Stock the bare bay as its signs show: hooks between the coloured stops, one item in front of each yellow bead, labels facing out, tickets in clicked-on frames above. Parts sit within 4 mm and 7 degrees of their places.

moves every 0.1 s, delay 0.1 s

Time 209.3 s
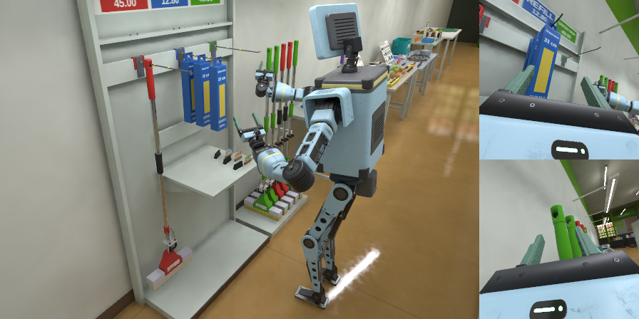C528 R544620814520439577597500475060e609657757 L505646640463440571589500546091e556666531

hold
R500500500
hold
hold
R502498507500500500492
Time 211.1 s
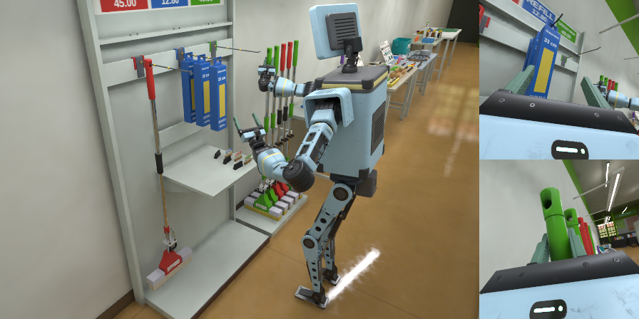C528 R549617832520440577597500475034e609651760 L505646640463440571589500546091e556666531

hold
R500499500
R500498500
R500495499
R501492498
R504488497
R507487495
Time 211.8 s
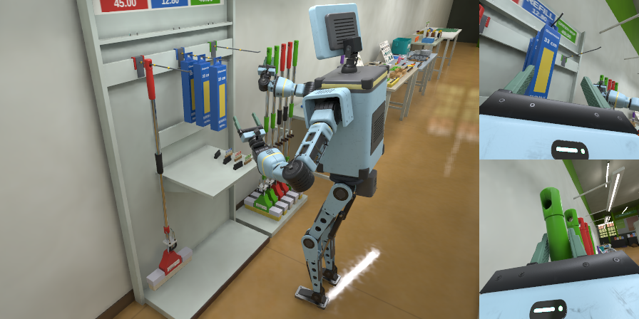C528 R549616832520440577597500475034e610651761 L505646640463440571589500546091e556666531

R510485493
R514484491
R518484487501499500500
R522485484501497500500
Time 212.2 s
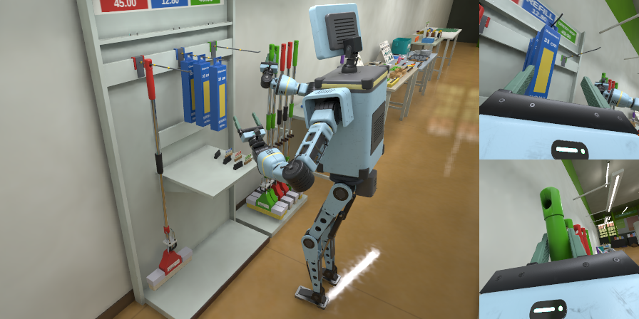C528 R553610829520440578597500475034e616653765 L505646640463440571589500546091e556666531

R527485481501495500500e535508517
R529485478501494501500e538507516
R530485475501492501500e540506514
R528486473501490501500e539505512
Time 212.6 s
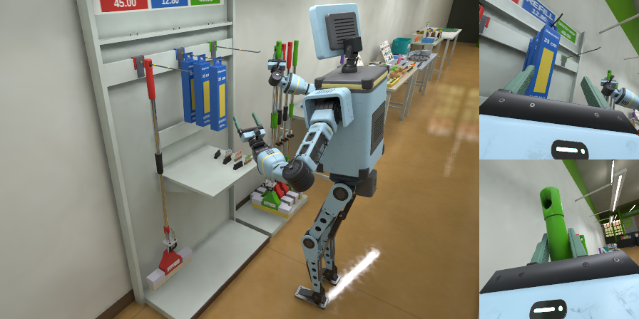C528 R564605821514440579598499482034e631657771 L505646640464440571589500546091e556666531

R524486469501487501500
R518489466501486501500
R511490463501486502500
R504491459501486502500
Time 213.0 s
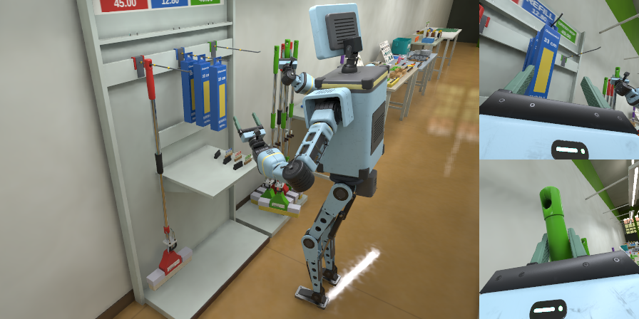C528 R574600808498441580600498501034e647659776 L505646640463440571589500546091e556666531

R496493456501485502500
R490495453501486502500
R484497450500486502500e482506494
R481498449500487502500e476506492
